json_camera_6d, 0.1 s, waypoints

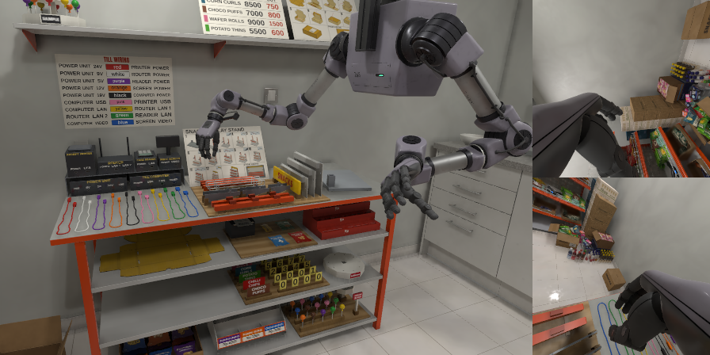R -224 -92 1409, -1 95 31, -46 27 -85, 27, tips 15 26 124, 22 68 125, 5 68 125, -11 40 66, -27 38 60. L 311 75 736, 20 74 -64, 90 12 42, 96, tips 15 12 123, 26 -105 124, 5 -106 125, -16 -106 122, -40 -102 103. Base. Camera 555, 2 -96 -29
{"right": {"position": [-0.224, -0.092, 1.409], "rotation": [0.890, 0.148, -0.432, -0.456, 0.272, -0.847], "gripper": 0.027, "thumb": [0.015, 0.026, 0.124], "index": [0.022, 0.068, 0.125], "middle": [0.005, 0.068, 0.125], "ring": [-0.011, 0.040, 0.066], "little": [-0.027, 0.038, 0.060]}, "left": {"position": [0.311, 0.075, 0.736], "rotation": [-0.385, 0.664, 0.641, 0.900, 0.116, 0.421], "gripper": 0.096, "thumb": [0.015, 0.012, 0.123], "index": [0.026, -0.105, 0.124], "middle": [0.005, -0.106, 0.125], "ring": [-0.016, -0.106, 0.122], "little": [-0.040, -0.102, 0.103]}, "base": [0.000, 0.000, 0.000]}

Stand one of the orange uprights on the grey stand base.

{"right": {"position": [-0.225, -0.092, 1.409], "rotation": [0.890, 0.148, -0.432, -0.456, 0.269, -0.848], "gripper": 0.028, "thumb": [0.015, 0.026, 0.124], "index": [0.023, 0.067, 0.125], "middle": [0.005, 0.068, 0.125], "ring": [-0.011, 0.039, 0.067], "little": [-0.027, 0.038, 0.059]}, "left": {"position": [0.312, 0.074, 0.736], "rotation": [-0.386, 0.660, 0.645, 0.900, 0.115, 0.420], "gripper": 0.096, "thumb": [0.015, 0.012, 0.123], "index": [0.026, -0.105, 0.124], "middle": [0.005, -0.106, 0.125], "ring": [-0.016, -0.106, 0.122], "little": [-0.040, -0.102, 0.103]}, "base": [0.003, 0.009, 0.039]}
